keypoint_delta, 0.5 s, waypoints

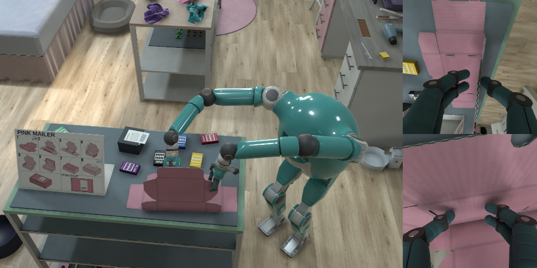R -128 1596 1150, 5 73 -69, 99 -13 -7, 50, tips 0 -34 146, 12 33 147, -12 33 147. L 52 1456 1064, -26 96 2, -6 0 -100, 18, tips 0 27 146, 12 -8 147, -12 -8 147. Base. Camera 2467, 0 73 68, 100 0 0

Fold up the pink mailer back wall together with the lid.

R498508499493503502513499502t500490501i500500500m500500500 L495497440502502525500500490t500465484i500525487m500525487 B500500500
